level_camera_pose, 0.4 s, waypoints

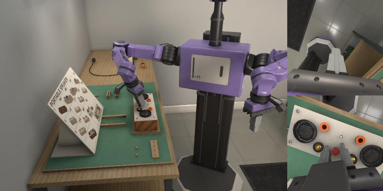R -40 622 1158, 28 94 19, 55 0 -83, 27. L 413 578 829, 0 100 0, -94 0 -35, 0. Base. Camera 732, -2 45 89, 100 4 0
R490656539528594519555500417027 L603645457500600500406500465000 B500500500

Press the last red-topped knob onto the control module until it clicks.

R490651540528594519555500416027
